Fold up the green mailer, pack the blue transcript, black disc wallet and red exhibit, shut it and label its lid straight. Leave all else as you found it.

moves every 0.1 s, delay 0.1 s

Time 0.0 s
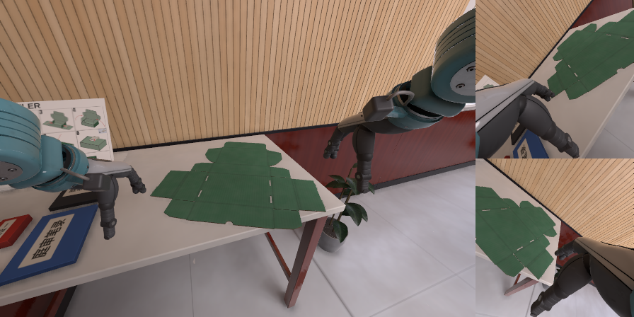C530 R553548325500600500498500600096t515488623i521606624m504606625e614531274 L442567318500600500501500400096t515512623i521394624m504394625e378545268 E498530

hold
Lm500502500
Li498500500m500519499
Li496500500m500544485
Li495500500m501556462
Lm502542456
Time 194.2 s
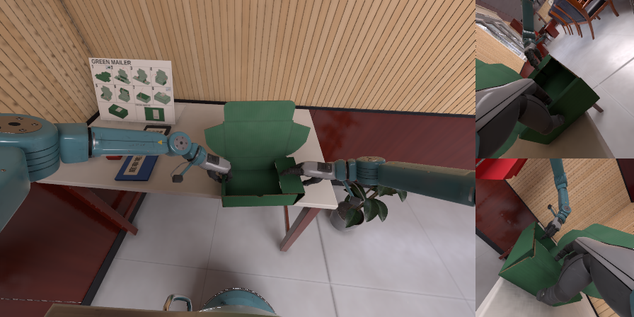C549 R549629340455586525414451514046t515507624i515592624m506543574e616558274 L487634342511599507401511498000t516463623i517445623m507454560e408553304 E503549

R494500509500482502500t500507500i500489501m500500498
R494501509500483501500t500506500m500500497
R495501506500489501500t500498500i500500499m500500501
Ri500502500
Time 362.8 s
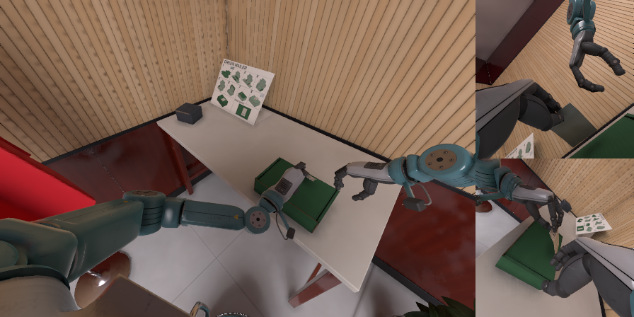C544 R581608327503600503442499581034t515522624i521571625m504571626e610517252 L552607342563542565470591470000t516460623i522449626m504448624e442597306 E522544

L501507498
L502508497500502500500
L502508498
L501508498
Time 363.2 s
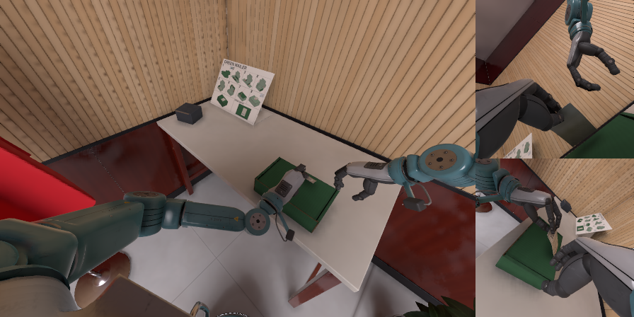C544 R581608327503600503442499581034t515522624i521571625m504571626e610517252 L553609342565542564470591471000t516460623i522449626m504448624e443597306 E522544

R498501501 L499509498
R492503508 L498510498
R484505515 L497509497
R480507518 L496509496
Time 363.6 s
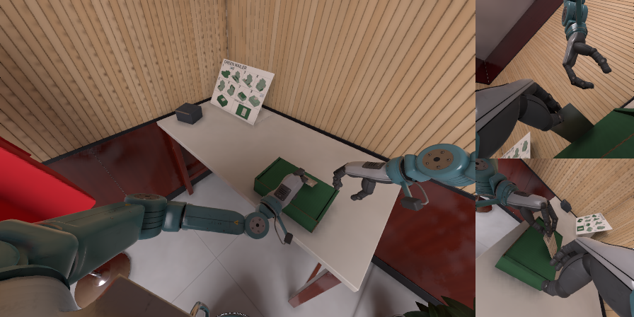C544 R579609330503600503442499581034t515522624i521571625m504571626e607518256 L552613341565542563470591471000t516460623i522449626m504448624e442599304 E522544

R480508518 L495509496
R482508517 L496509496
R482510516 L497509497
R482510516 L497510497
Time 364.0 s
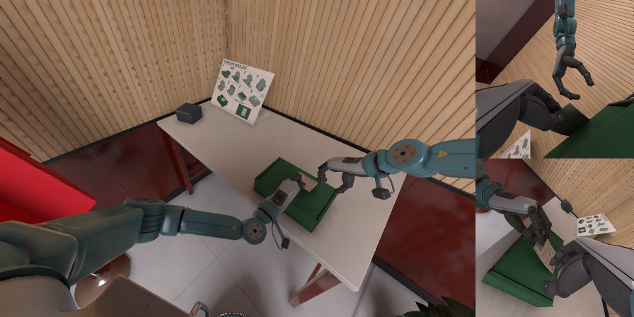C544 R572612336503600503442499581034t515522624i521571625m504571626e602520262 L551616339565542563470591471000t516460623i522449626m504448624e442600303 E522544

R482511516500500500500 L497510497
R483511515 L498509497
R483512515 L498510497
R484516513 L498510498
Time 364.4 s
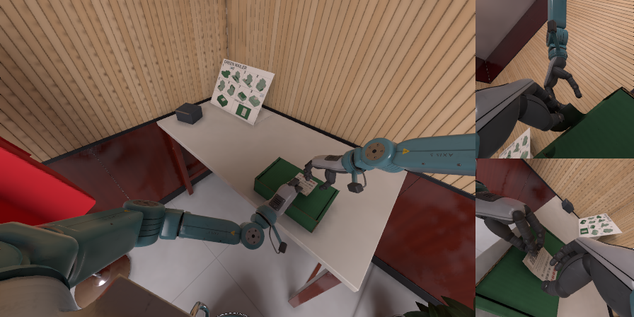C544 R563617344503600502442500581034t515522624i521571625m504571626e594527271 L550621338565542563470591471000t516460623i522449626m504448624e442601301 E522544

R487520509 L499509499
R493517505 L500506500
R498513502
R500511500
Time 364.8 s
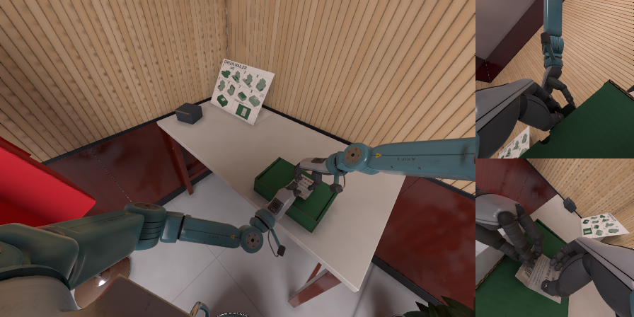C544 R559624347502600502442500581034t515522624i521571625m504571626e590532274 L549624337565542563470591471000t516460623i522449626m504448624e442602300 E522544

R500511499m500501500
R501512499 L500500499t501489496i499508497m500503499
R501512498
hold
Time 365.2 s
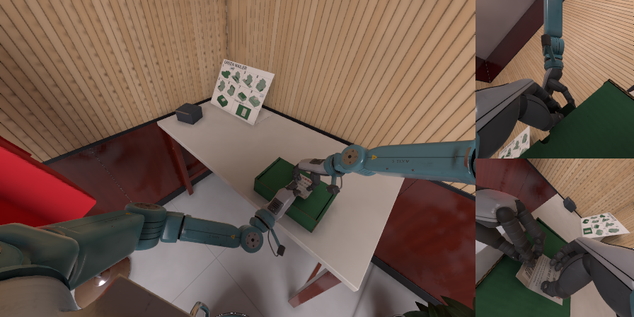C544 R559625349503600503442499582035t515521624i521571625m504570625e590534275 L549624338565542564470591471000t516460623i522449626m504449624e442602301 E522544

Rt500506500i499498500m500499500
Rt501510498i499495499m500497499 L500500500t501492498i499506498m500502499
Rt501514498i499493499m500496499 L500499500t500497499i499502499m500501499
Rt501513498 L501498501t500501500i500499500m500499500
Rt500510499i500497500m500499500 Lt500501500m500498500
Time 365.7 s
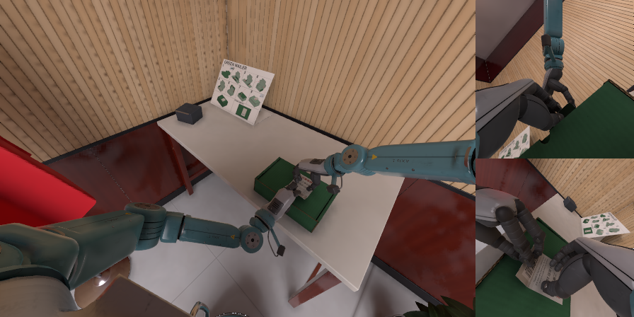C544 R559625348503600502442500582031t515522624i521568624m504568624e590534275 L549624338565542564470591471000t516461624i522449626m504449625e442602301 E522544

Rt500507499i500501500m500501500 L501498501t501502500i500498500m500497500
Rt500505500i500503501m500502501 L501498502t501502500i500497500m500497500
Rt500503500i500504501m500503501 L501498502t501505499i500492500m500493500
Rt500502500 L499499500t501508500i500490500m500493501
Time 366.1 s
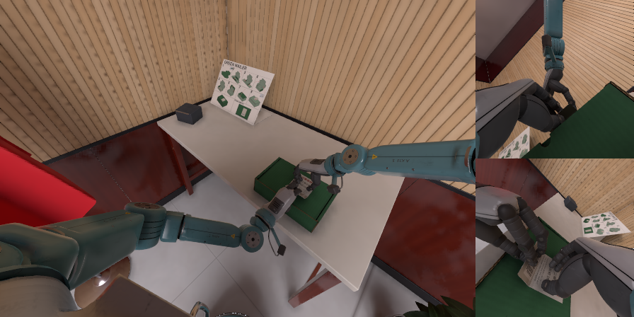C544 R559625348503600502442500582028t516524624i520565624m504568624e590533275 L550623338565542564470591471002t515464624i522448626m504446625e442602301 E522544

Ri501504501 L496499497t501508500e495498503
Rt500502500 L495500495t500506500i499496500e494498502
Rt499502500 L494502493m500499500
Rt499501500i500504501m500502500 L492502491m500499500
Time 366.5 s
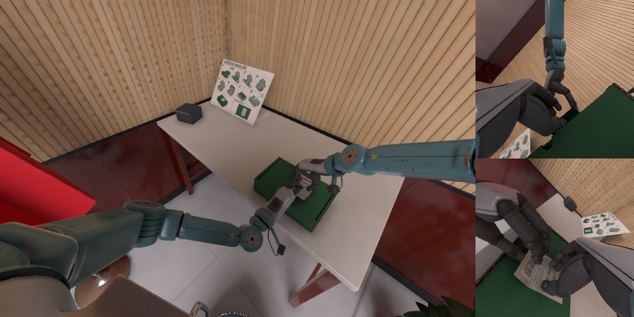C544 R559625348503600502442500582030t516523624i521566624m504569625e589533275 L549622337565542564470591471018t516472624i522438625m504439625e441601302 E522544

L492503491
L492503491
L491502490
Rt497502501 L486500484t500501500
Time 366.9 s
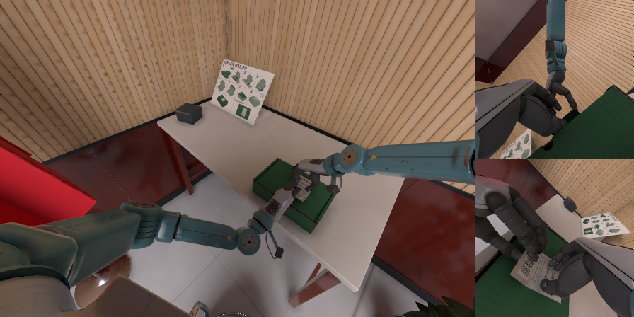C544 R558625348502600502442499582031t519523624i521567624m504570625e589534275 L546622335565542564470591471019t515472624i521438625m504438625e438601301 E522544

Rt496502500 L481497479
Rt495502500i500502500 L478494477
Rt494499500 L480493480t498498499
Ri500502501 L488496489t499497500
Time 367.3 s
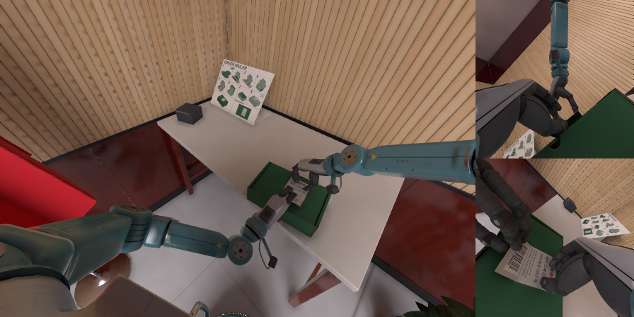C544 R558625348502600503442499582028t520526623i521568624m504571625e590534275 L540620328565542564470591471020t516473625i521438625m504438625e432602299 E522544

Rt496498501 Lt500495500
Rt496499501i500501501 Lt500496500
hold
hold
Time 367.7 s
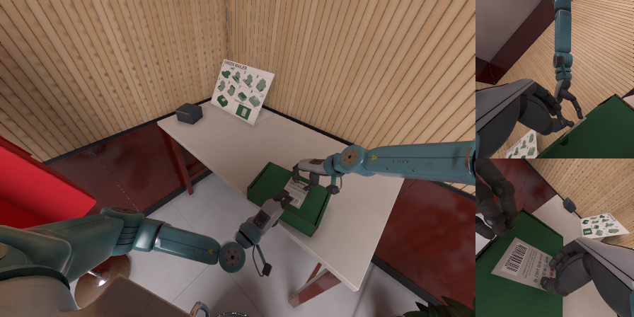C544 R558625348502600503442499582028t520527624i521568625m504571625e590534275 L537619325565542564470591471016t515469624i521438625m504438625e429602298 E522544

Rt495498500i500502500
L501502502
Rt495497501 L502502503
hold
Rt496500501i499500501m500499501
hold
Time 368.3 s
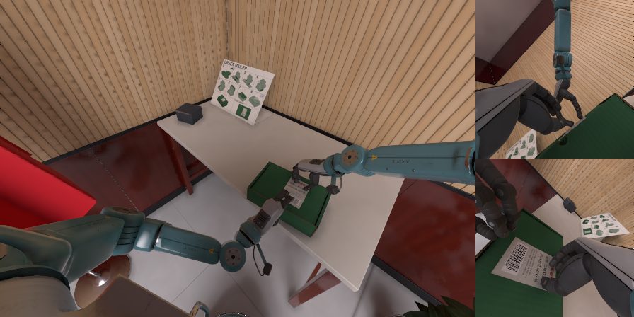C544 R558625348502600503442499582028t520527624i521568625m504571625e590534275 L537619326565542564470591471016t515469624i521438625m504438625e429602298 E522544

Rt496499500
R504507499t495498500i500502500 L496502500500499500500i500501500
R504495499m500501500 L487504496500496500500t500495499i500503499m500502499
R500485496500498499500 L480505494500493500500t500499500i500502500m500502500
R491480491500495500500t499497501i500502501 L479506494500493500500t500498500i500502500m500501500e490502492
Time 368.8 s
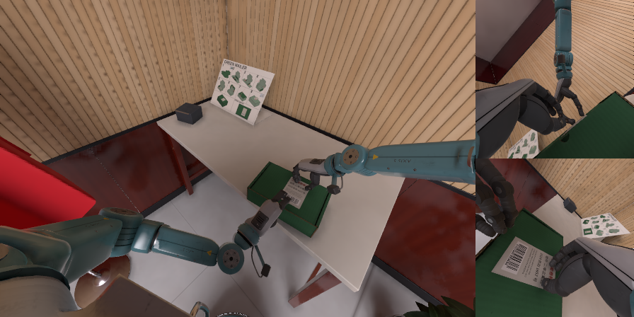C544 R558623347502600503442499581030t515525624i521569625m504570625e590530273 L533620324562542566471591470012t515467624i521440625m504439625e426603295 E522544

R485483487500492500500 L479509498500495500500t500495498i500504499m500502499e489499496
R486488489500492500500 L483511503t500499500i500501500m500501500
R492494494t500499500 L491506503500499500500t500496499i500503499m500502500
L498502501t501493498i500505498m500503499
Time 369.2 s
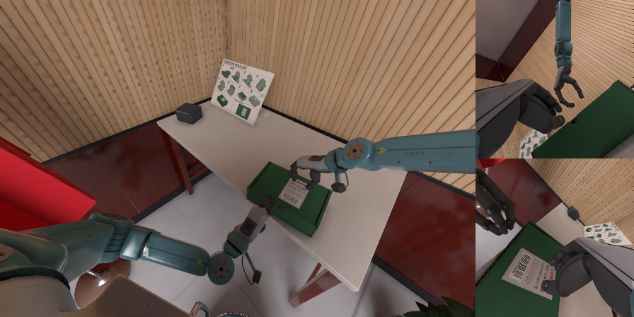C544 R553616343502600503434499575033t515523625i521571626m504571625e591525272 L525624324558542570473591468008t515464623i521442625m504441625e422603294 E522544

Lt500503500i500499500m500499500
R500500500 L500500500t499504501
R498498499500499500500 L493506503m500498501
R494496497500497500500 L484515508t500502501i500498501
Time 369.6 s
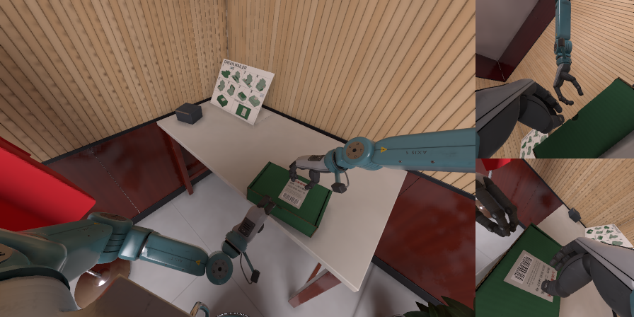C544 R553616343502600503434499575034t515522624i521571626m504571625e591525272 L525624324558542570473591468008t515465623i521442625m504441625e421602294 E522544

R494496497500496500500 L485520512
L492521514
L501515513
L507507511
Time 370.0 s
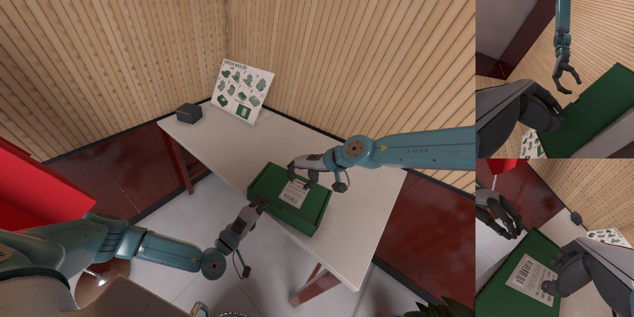C544 R551615342502600503431499572034t515522624i521571626m504571625e591525272 L520631329558542570473591468010t515466624i521441625m504440625e420602294 E522544

L509501510
L509500510
L509500510
L510500510
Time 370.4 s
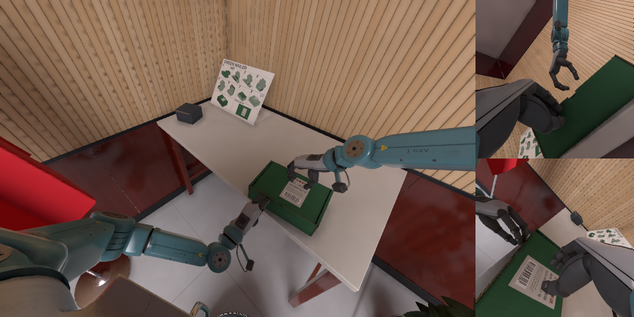C544 R551615342502600503431499572034t515522624i521571626m504571625e591525272 L523633333558542570473591468010t515466624i521441625m504441625e424603295 E522544

L510500510
L510500510i500499500
L507500507
Li500498500
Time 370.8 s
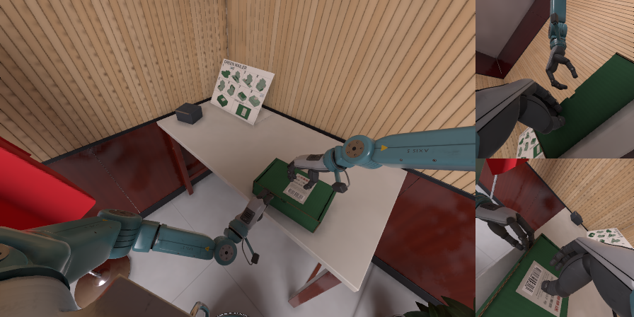C544 R551615342502600503431499572034t515522624i521571626m504571625e591525272 L528633338558542570473591468010t515466624i521442625m504441625e428603297 E522544

Li500498501
hold
Li501498501
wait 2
R499501501 Li500498501
hold
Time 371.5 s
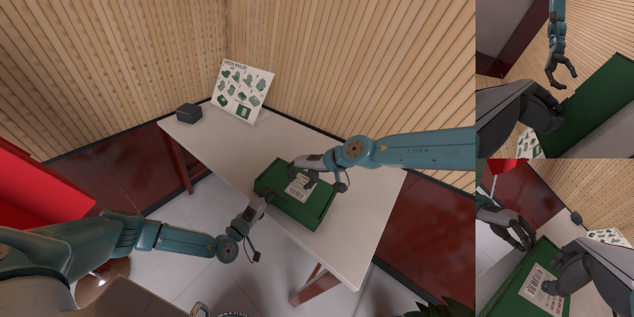C544 R551615342502600503431499572034t515522624i521571626m504571625e591525272 L528633338558542570473591468010t515466624i522441625m504441625e428603297 E522544

hold
R501501500500501500500 L501500501i500498500
R504507502500503500500
R508514505500504500500
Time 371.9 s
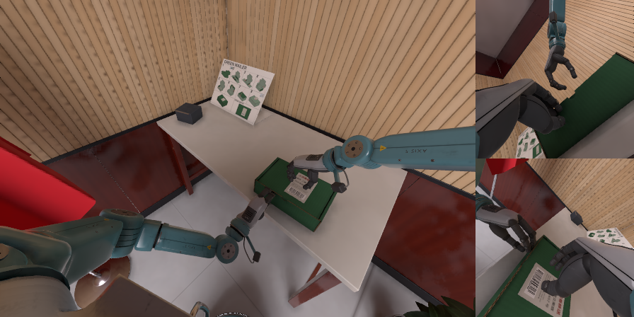C544 R551616342502600503432499573034t515522624i521571626m504571625e591525272 L528633338558542570473591468010t515466624i521441625m504441625e429603297 E522544

R510517506500505500500
R509517505500505500500
R505514503500504500500 L500500500500499500500
R501511501
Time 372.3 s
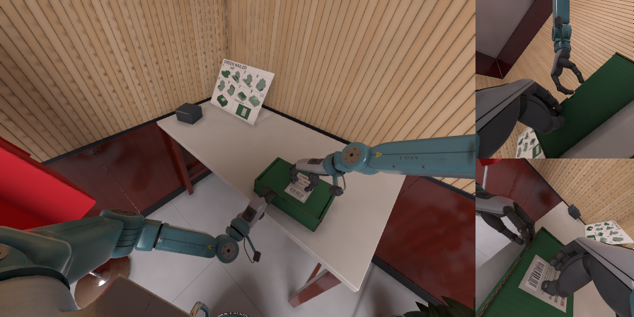C544 R555622344502600503436499577034t515522624i521571626m504571625e591530273 L528633338558542570473591468010t515466624i521441625m504441625e428603297 E522544

R500509500
R500506500
R501497499
R499490498
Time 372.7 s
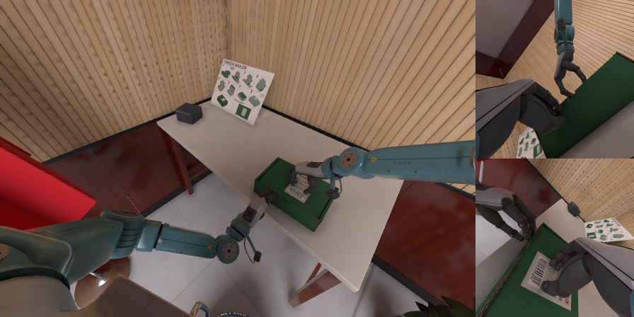C544 R555625345502600503438499578034t515522624i521571626m504571625e590532274 L528633338557542570473591468011t515466624i521440625m504441625e429603297 E522544

R492490491 Li499499500
R486498483
R489505487
R496508496
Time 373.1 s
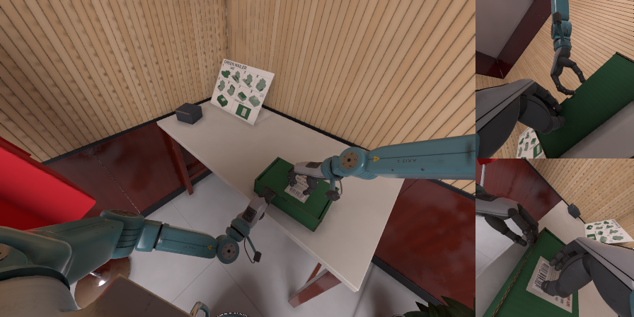C544 R551623340502600503438499578034t515522624i521571626m504571625e589526274 L528633338557542570473591468011t515466624i521440625m504441625e429603296 E522544

R499510500
R500509500 Li501500500
Li501500501
Ri500501500 Li501501500
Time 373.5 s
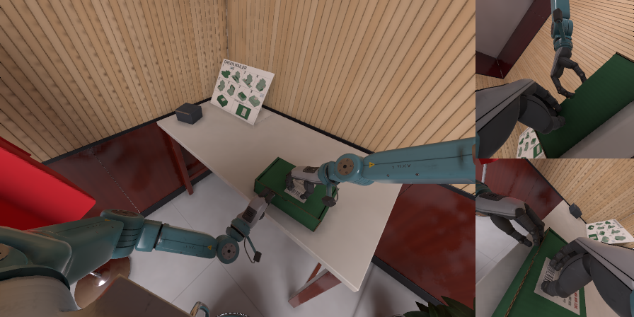C544 R551625340502600503438499578034t515522624i521570626m504571625e588528274 L528633338557542570473591468011t515466624i521440625m504441625e429603297 E522544

Li500501500
Rt501501500
R500503499i500501500
R500492500
R503479498t501498500i500504500m500503500 L498499500t500503500i500497500m500496500
R518472489505500503500t500491500i500509500m500509500 L488489499t500509500i500490500m500491500e486492505
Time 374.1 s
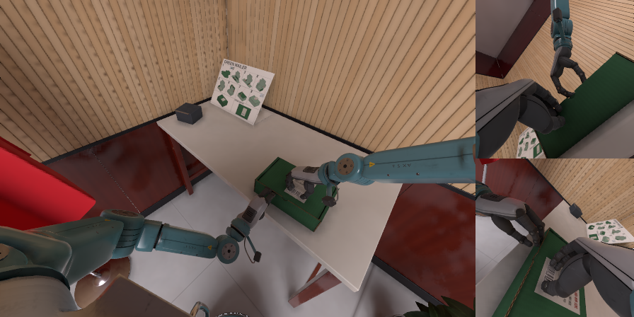C544 R550624339502600502438499578034t515522624i521571625m504571625e588527274 L528633338557542570473591468010t515466624i521441625m504441625e429603296 E522544

R532474477510500505500t500487500i500512500m500513500 L477479499t500514500i500485500m500486500
R539479471512500506500 L474474505t500515500i500486500m500486500
R539483468511500505500 L473473513t500510500
R538485468509500505500 L473472517
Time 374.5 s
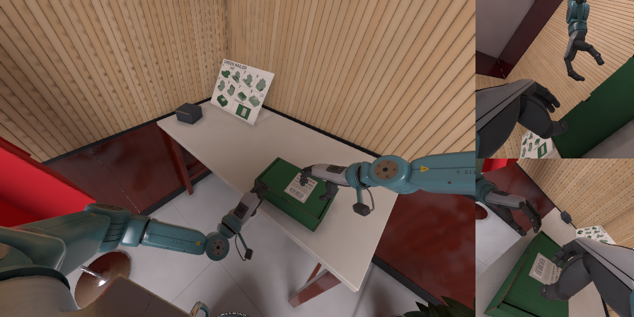C544 R562613332497599515438486577056t515512624i521583626m504583625e605521260 L520626339557542570473591467036t515478624i521427626m504428625e419598299 E522544

R538485468508500505500 L473472516
R539487466508501505500 L473472517
R537489468508501504500 L475474517
R523494480 L485484512
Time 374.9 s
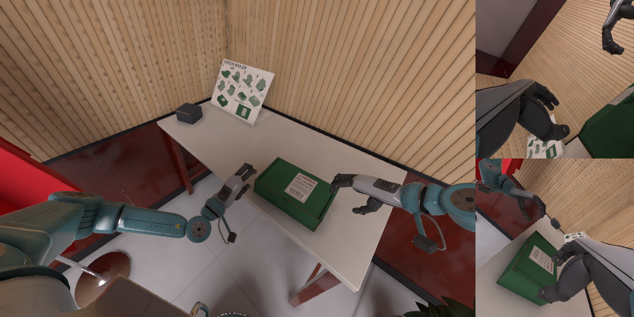C544 R580606316490595530441470575060t515510624i521584625m504584625e626531226 L507612347557542570473591467045t515483624i521423626m504423625e404586302 E522544

R509498493501500501500 L495495504
hold
L500500501500500500500
L500500500
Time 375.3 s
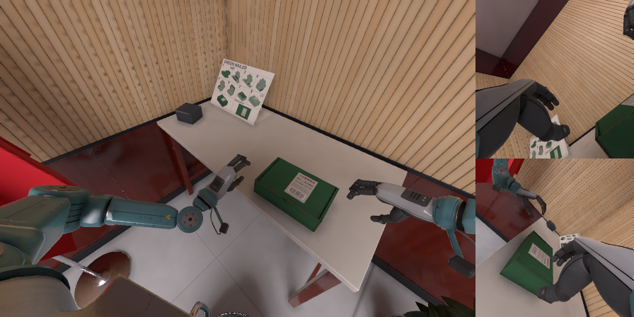C544 R584605313488594533441467574060t515509624i521584625m504584625e628533222 L505609349557542570473591467045t515483624i521423626m504423625e403585302 E522544

hold
hold
hold
hold
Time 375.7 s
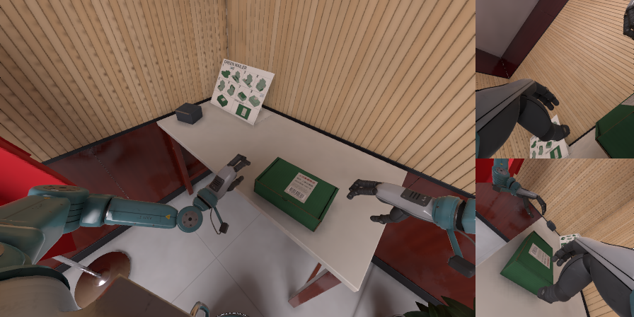C544 R584605313488594532441467574060t515509624i521584625m504584625e628533222 L504609349558542570473591467045t515483624i521423626m504423625e403585302 E522544

hold
hold
hold
hold
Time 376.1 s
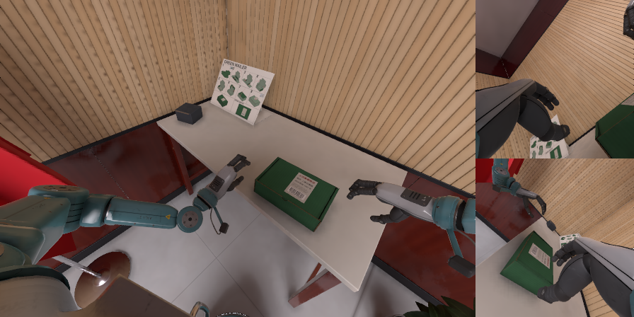C544 R584605313488594532441467574060t515509624i521584625m504584625e628533222 L504609349557542570473591467045t515483624i521423626m504423625e403585302 E522544

done
